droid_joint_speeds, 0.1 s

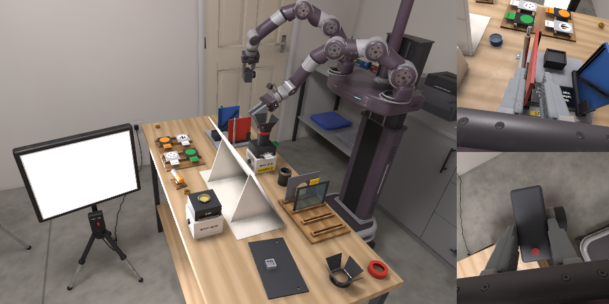R joints 27 38 14 77 -33 50 -81, 462 -501 258, -11 -41 -91, -97 25 1, 41. L joints -42 56 27 65 66 -39 145, 598 -128 162, 86 0 -52, 0 -100 0, 24. Torso joints 812. Base. Camera 1257 1128 810, -33 -78 -53, -93 37 4

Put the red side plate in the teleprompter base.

[0.00, 0.01, 0.00, -0.01, 0.00, 0.01, 0.00, 0.67, 0.01, -0.59, 0.11, 0.60, 0.17, 0.37, -0.14, 0.74, 0.000, 0.000, 0.000, 0.00]
